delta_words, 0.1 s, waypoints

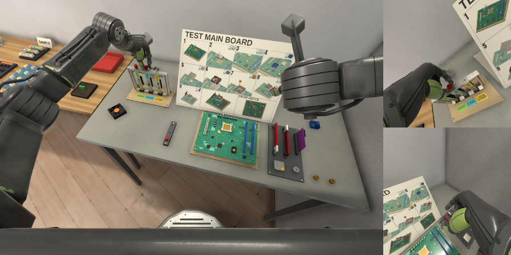R 245 314 325, -9 82 56, 97 -5 23, 19, tips 15 23 125, 15 70 125, 6 44 74, -10 40 66, -21 39 60. L -189 433 591, 0 100 1, -25 1 -97, 0, tips 6 -38 125, 26 -57 126, 7 -44 69, -10 -42 63, -22 -41 56. Base. Head 0 56. Camera 587, 0 83 56, 100 0 0

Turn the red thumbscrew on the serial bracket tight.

R near 1 tipaway 0t500500500i499499500m500500499r500500500l500500499 L down 1 tipaway 0 open 2t501504500i499497499m500500499r500500500l501500499 B500500500 E499499
